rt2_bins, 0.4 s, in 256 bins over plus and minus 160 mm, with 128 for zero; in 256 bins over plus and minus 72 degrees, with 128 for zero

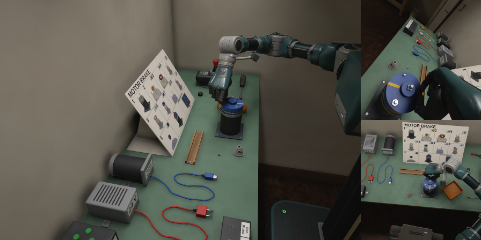R 501 -41 140, -1 -1 -100, 21 98 -1, 0, tips 17 36 106, 19 57 108, 6 44 70, -10 41 62, -22 39 56. Base. Camera 422 813 682, 24 -77 -59, -96 -26 -4

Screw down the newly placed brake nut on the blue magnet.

0 128 127 128 128 128 72 255 127 124 130 127 131 129 128 128 128 128 128 128 128 128 128 128 128 128
